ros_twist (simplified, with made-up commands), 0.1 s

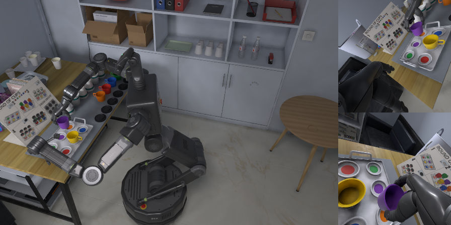R 572 -110 867, -1 0 -100, 91 41 -1, 65, tips 15 7 124, 23 86 125, 7 87 125, -10 42 57, -22 41 52. L 569 249 935, 0 0 -100, -65 76 0, 96, tips 15 12 123, 21 -106 124, 4 -106 125, -13 -107 122, -28 -104 102. Base. Camera -85 1235 2094, -3 -75 -66, -100 5 -1

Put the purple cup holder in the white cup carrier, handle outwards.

right_twist: {linear: {x: 0.071, y: 0.128, z: -0.026}, angular: {x: 0.02, y: 0.01, z: -0.09}}
right_gripper: {position: 0.050}
right_thumb: {thumb_x: 0.000, thumb_y: 0.011, thumb_z: 0.000}
right_index: {index_x: 0.000, index_y: 0.000, index_z: 0.000}
right_middle: {middle_x: 0.000, middle_y: 0.000, middle_z: 0.000}
right_ring: {ring_x: 0.000, ring_y: 0.000, ring_z: 0.000}
right_little: {little_x: 0.000, little_y: 0.000, little_z: 0.000}
left_twist: {linear: {x: 0.000, y: 0.005, z: -0.001}, angular: {x: 0.00, y: 0.00, z: 0.00}}
left_gripper: {position: 0.096}
left_thumb: {thumb_x: 0.000, thumb_y: 0.000, thumb_z: 0.000}
left_index: {index_x: 0.000, index_y: 0.000, index_z: 0.000}
left_middle: {middle_x: 0.000, middle_y: 0.000, middle_z: 0.000}
left_ring: {ring_x: 0.000, ring_y: 0.000, ring_z: 0.000}
left_little: {little_x: 0.000, little_y: 0.000, little_z: 0.000}
cmd_vel: {linear: {x: 0.000, y: 0.000}, angular: {z: 0.00}}
